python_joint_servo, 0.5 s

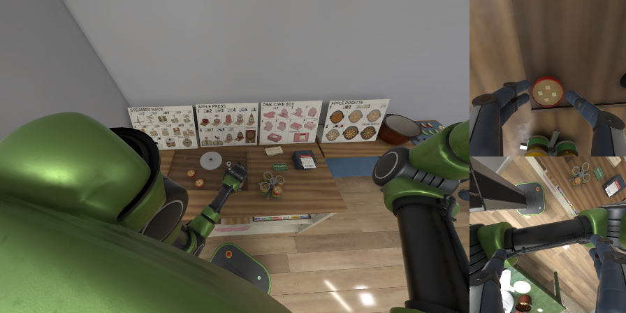R joints -4 76 129 -3 115 2, 274 -203 1500, 0 0 -100, 100 0 0, 126, tips 0 -75 146, 12 74 147, -12 74 147. L joints 1 -9 103 -15 -57 -155, 472 252 840, 0 0 -100, 93 37 0, 56, tips 0 37 145, 12 -36 147, -12 -36 147. Torso joints 709. Base. Head 33 54. Camera 95 40 1706, 49 32 -81, 54 -84 0
right.servo_j([-0.069, 1.328, 2.254, -0.048, 2.004, 0.032])
right.gripper.move(0.126)
right.move_thumb(0.000, -0.075, 0.146)
right.move_index(0.012, 0.074, 0.147)
right.move_middle(-0.012, 0.074, 0.147)
left.servo_j([0.018, -0.155, 1.804, -0.269, -0.998, -2.712])
left.gripper.move(0.056)
left.move_thumb(0.000, 0.037, 0.145)
left.move_index(0.012, -0.036, 0.147)
left.move_middle(-0.012, -0.036, 0.147)
torso.move(0.709)
base.move(0.000, 0.000, 0.000)
head.move(0.576, 0.942)

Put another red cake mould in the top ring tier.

left.servo_j([0.017, -0.153, 1.777, -0.274, -0.975, -2.703])
left.gripper.move(0.047)
left.move_thumb(0.000, 0.031, 0.145)
left.move_index(0.012, -0.030, 0.147)
left.move_middle(-0.012, -0.030, 0.147)
